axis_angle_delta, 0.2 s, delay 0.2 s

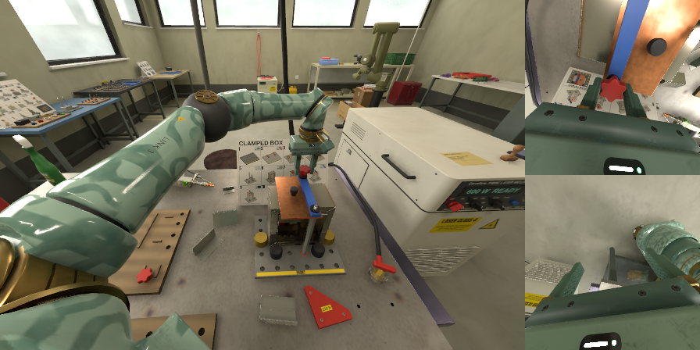R 266 -480 252, -1 0 -100, -91 42 1, 110. L 630 194 266, 0 0 -100, -62 78 0, 39. Base. Head 33 37. Camera 149 47 610, 67 44 -60, 55 -84 0

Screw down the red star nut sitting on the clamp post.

right position: 0.0 0.0 0.0
left position: 0.1 0.1 0.0; rotation: 0.02 0.02 -1.00 21.5; gripper: 6.4
